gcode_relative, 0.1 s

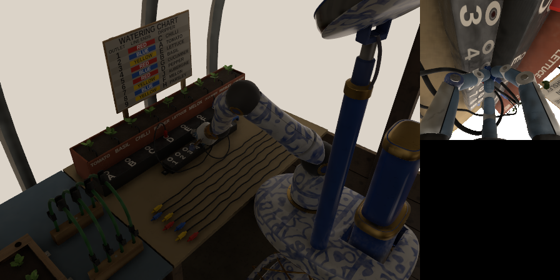R 584 0 63, 68 -29 -67, 58 -35 74, 6, tips 0 -8 144, 12 4 146, -11 4 146. Base. Camera -322 887 1037, 55 -57 -62, -73 -68 -1

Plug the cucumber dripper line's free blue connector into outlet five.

G91 G1 X1.6 Y-1.0 Z5.0 A0.8 B4.0 C0.4 S21.1
M100 (middle) -0.9 1.1 0.4
